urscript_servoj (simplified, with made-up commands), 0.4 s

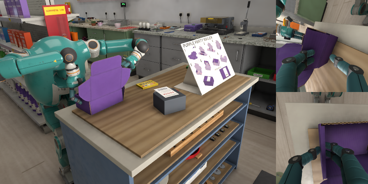R joints 118 60 -69 101 101 -90 -25, 513 -93 67, -1 11 -99, -6 99 11, 3, tips 0 -10 143, 12 10 145, -12 10 145. L joints 74 87 -32 109 133 -60 -38, 496 162 115, 6 -81 -58, -30 54 -79, 40, tips 0 29 146, 12 -27 147, -12 -28 147. Torso joints 324. Base. Camera 1403 -489 513, -70 59 -41, 67 74 -5
right: servoj([2.0631, 1.0425, -1.2088, 1.7653, 1.7639, -1.5690, -0.4326])
right: rq_move(249)
right: set_thumb([0.000, -0.010, 0.143])
right: set_index([0.012, 0.010, 0.145])
right: set_middle([-0.012, 0.010, 0.145])
left: servoj([1.2876, 1.5154, -0.5590, 1.8991, 2.3247, -1.0476, -0.6680])
left: rq_move(175)
left: set_thumb([0.000, 0.029, 0.146])
left: set_index([0.012, -0.027, 0.147])
left: set_middle([-0.012, -0.028, 0.147])
set_torso([0.324])
set_base([0.000, 0.000, 0.0000])

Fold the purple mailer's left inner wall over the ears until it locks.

right: servoj([2.0508, 1.0320, -1.2204, 1.7584, 1.7513, -1.5584, -0.4356])
right: rq_move(255)
right: set_thumb([0.000, 0.012, 0.132])
right: set_index([0.012, -0.009, 0.136])
right: set_middle([-0.012, -0.008, 0.137])
left: servoj([1.3762, 1.3985, -0.5878, 1.9031, 2.1648, -1.0762, -0.7760])
left: rq_move(244)
left: set_thumb([0.000, 0.005, 0.138])
left: set_index([0.012, -0.008, 0.141])
left: set_middle([-0.012, -0.010, 0.142])
set_base([0.000, 0.000, 0.0001])
